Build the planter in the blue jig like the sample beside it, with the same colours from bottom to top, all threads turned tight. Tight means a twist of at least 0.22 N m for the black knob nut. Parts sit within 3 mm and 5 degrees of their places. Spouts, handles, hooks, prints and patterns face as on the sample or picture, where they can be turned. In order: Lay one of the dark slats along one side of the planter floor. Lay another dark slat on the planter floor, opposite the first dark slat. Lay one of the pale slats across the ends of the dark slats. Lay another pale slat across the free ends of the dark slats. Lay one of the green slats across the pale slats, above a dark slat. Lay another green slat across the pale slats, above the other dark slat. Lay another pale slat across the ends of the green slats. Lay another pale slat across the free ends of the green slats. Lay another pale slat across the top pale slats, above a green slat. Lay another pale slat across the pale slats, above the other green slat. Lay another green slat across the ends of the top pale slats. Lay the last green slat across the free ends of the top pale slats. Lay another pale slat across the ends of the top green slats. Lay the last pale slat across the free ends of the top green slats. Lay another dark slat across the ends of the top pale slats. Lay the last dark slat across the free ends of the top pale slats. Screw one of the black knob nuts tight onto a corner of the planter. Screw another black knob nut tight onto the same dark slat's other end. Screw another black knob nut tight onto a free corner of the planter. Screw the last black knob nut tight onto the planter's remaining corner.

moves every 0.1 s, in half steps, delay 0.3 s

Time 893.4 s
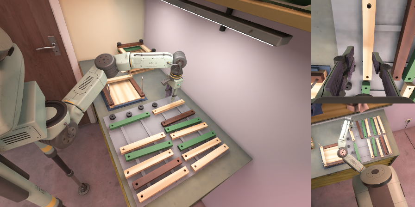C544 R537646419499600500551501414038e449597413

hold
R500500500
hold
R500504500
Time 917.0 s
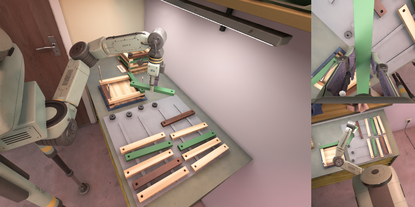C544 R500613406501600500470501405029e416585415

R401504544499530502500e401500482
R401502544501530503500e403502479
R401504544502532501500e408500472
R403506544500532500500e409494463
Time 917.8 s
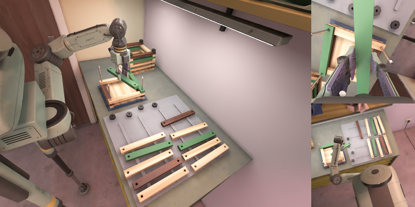C544 R458614425500600500430500429029e376588408

R423502535502524501500e451498462
R437502530502520501500e464500471
R458502520501514503500e476502482
R473502511499510502500e487494487
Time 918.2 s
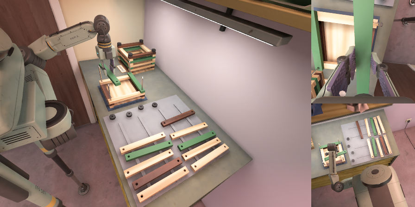C544 R439615433501600500416500445029e362589399

R489500505
R497498501
hold
hold
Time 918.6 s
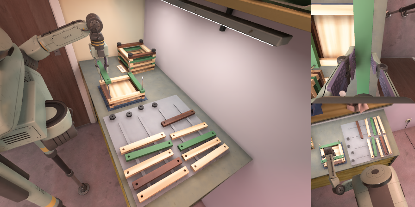C544 R432616436500600499412500452029e359589396

R500506500
R500514500
R500520500
R501522498
R500530500502500501500e491514499
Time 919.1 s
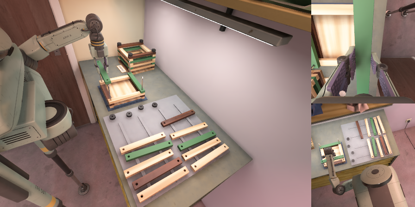C544 R432617436500600500412500452029e359589396

R500544500e488516497
R500560500e486526500
R500572500e484534502
R500580500e483542503
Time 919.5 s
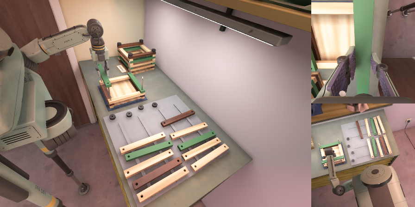C544 R432624436499600500412500452029e357592396

R500576500e484538502
R500564500e487532501
R500548500e490526501
R500532500e493518500
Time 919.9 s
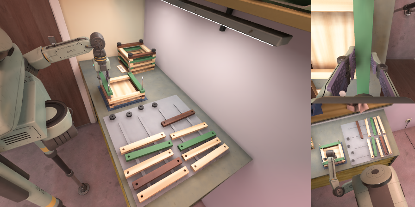C544 R432640436499600500412499452029e354600397

R500520500e496510499
R500508500e498502499
hold
hold
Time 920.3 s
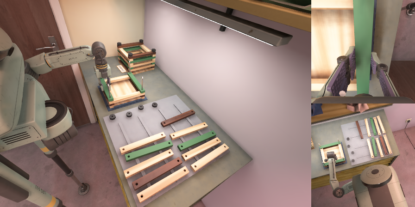C544 R432648436499600500412500452029e353604397

hold
R500502500500500500510
R500502500500500500508
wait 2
R500494500
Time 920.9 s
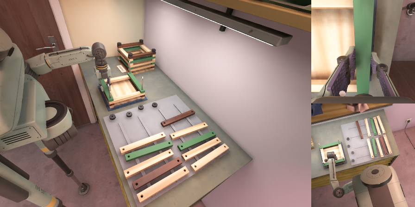C544 R432649436500600500412500452031e352605397

R500484500
R500468500
R500450500
R500428500e511464498
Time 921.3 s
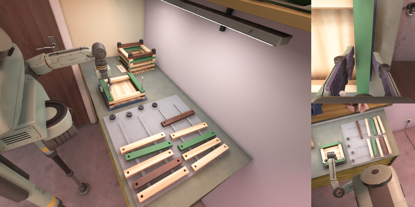C544 R432648436500600500412500452037e353604397

R501410498498498499500e515452496
R511400495498496499500e524444497
R524400489500494500500e533440501
R546416478500486500500e545460518
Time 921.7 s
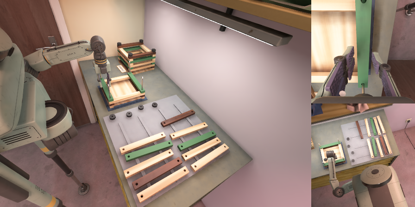C544 R432635436500600500413500452037e355597397

R571440466500478500500e559478534
R590468459500474500500e568488543
R599488453500470500500e572492543
R597498452500470500500e575502546
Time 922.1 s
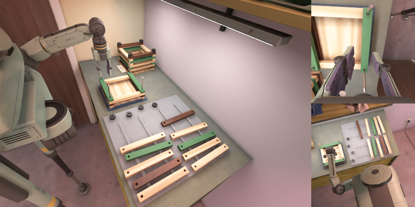C544 R439615433501600500417501445037e364588400

R597500452500470500500e582504543
R599502453500470500500e583494534
R602502452498470499500e585484523
R600502451498470499500
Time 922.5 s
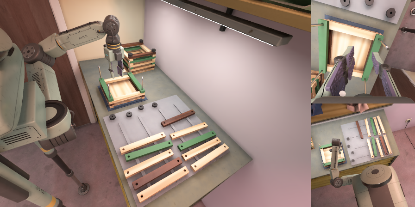C544 R460613423500600500430500428037e381587409

R599504453501468498500
R598508455501468498500
R598512455499470497500e589488504
R596522453499470497500e591504508
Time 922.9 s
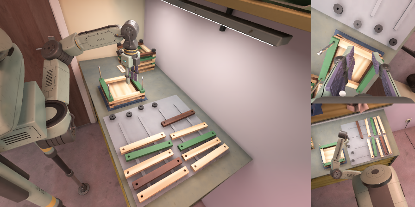C544 R481613412499600500448499414037e399582412

R595530455501468498500
R594538457501468498500e590516502
R591542457501470498500e590528502
R589548456498470499500e587524496
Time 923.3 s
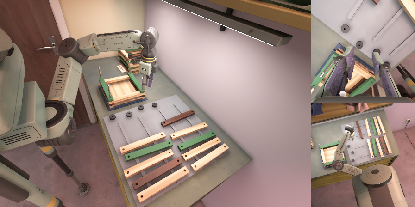C544 R502617402499600500469500405037e419581413

R588550458498470499500e582514485
R587550460501470498500e578512480
R590550459501470498500e582514475
R590550459501470498500e582518471
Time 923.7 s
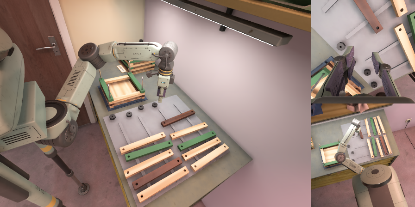C544 R522626393499600500492500400037e439585412

R587550460499470497500e579520468
R588550458499470497500
R586548461501470498500
R579544464501474498500
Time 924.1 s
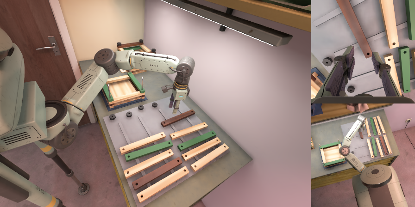C544 R541636383499600500514500401037e457588405

R565538471501478498500
R549528480499482497500
R531518489501490498500e522504478
R516510494501494498500e511500488
